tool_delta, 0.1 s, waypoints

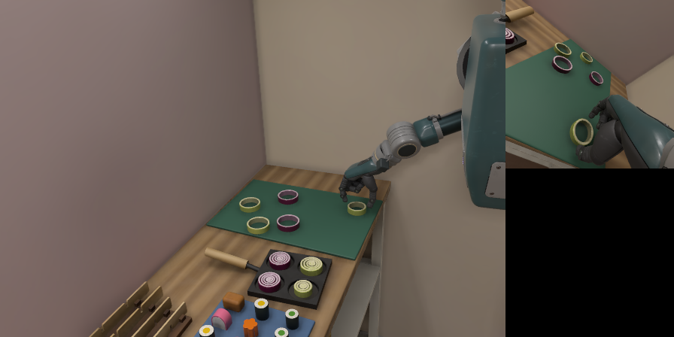R 236 617 1018, -1 100 2, -85 -2 53, 36, tips 15 11 124, 15 82 125, 6 43 74, -10 41 66, -21 39 59. Base. Camera 660, -4 43 90, 100 9 0

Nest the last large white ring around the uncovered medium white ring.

R500500513500500499494t500505500i500495500m500500499r500499498l499500500 B500499500
